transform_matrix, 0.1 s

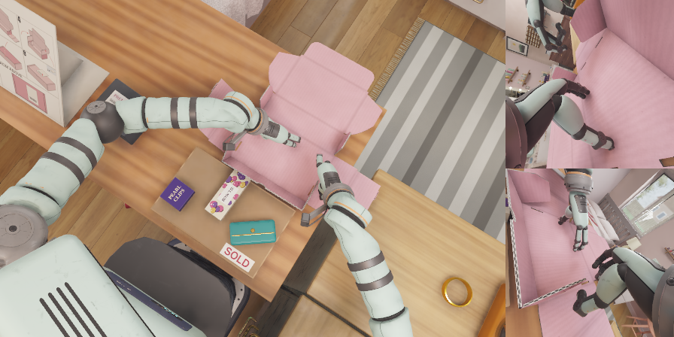R 506 -163 61, 11 7 -99, 80 58 13, 31, tips 13 9 91, 13 70 91, 5 36 63. L 558 -17 11, 26 3 -96, -24 97 -4, 81, tips 12 12 101, 18 -88 104, 3 -90 105. Base. Camera 227 -119 976, 23 11 -97, 53 -85 2
right matrix: -0.586 0.803 0.107 0.506 0.811 0.581 0.072 -0.163 -0.005 0.129 -0.992 0.061; gripper: 0.031; thumb: 0.013 0.009 0.091; index: 0.013 0.070 0.091; middle: 0.005 0.036 0.063
left matrix: -0.935 -0.238 0.264 0.558 -0.239 0.971 0.028 -0.017 -0.263 -0.037 -0.964 0.011; gripper: 0.081; thumb: 0.012 0.012 0.101; index: 0.018 -0.088 0.104; middle: 0.003 -0.090 0.105
base: 0.000 0.000 0.000

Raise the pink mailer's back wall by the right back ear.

right matrix: -0.659 0.731 0.175 0.520 0.751 0.652 0.106 -0.179 -0.037 0.201 -0.979 0.076
left matrix: -0.937 -0.237 0.257 0.559 -0.232 0.971 0.048 -0.014 -0.261 -0.015 -0.965 -0.005; gripper: 0.073; thumb: 0.016 0.006 0.103; index: 0.022 -0.074 0.107; middle: 0.004 -0.090 0.105
